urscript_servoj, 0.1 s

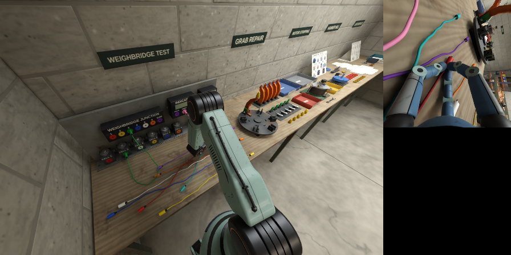R joints 11 54 112 69 -59 53, 465 -298 866, 23 -86 -45, -79 -43 43, 4, tips 0 -10 146, 8 4 147, -8 7 147. Torso joints 310. Base. Camera 40 167 1567, 62 -38 -69, -52 -85 0
servoj([0.1855, 0.9483, 1.9619, 1.1983, -1.0315, 0.9250])
rq_move(248)
set_thumb([0.000, -0.010, 0.146])
set_index([0.008, 0.004, 0.147])
set_middle([-0.008, 0.007, 0.147])
set_torso([0.310])
set_base([0.000, 0.000, 0.0000])

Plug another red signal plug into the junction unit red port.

servoj([0.1784, 0.9543, 1.9604, 1.2028, -1.0612, 0.9260])
rq_move(255)
set_thumb([0.000, -0.007, 0.145])
set_index([0.004, 0.002, 0.145])
set_middle([-0.004, 0.003, 0.144])
set_base([0.000, 0.000, 0.0001])
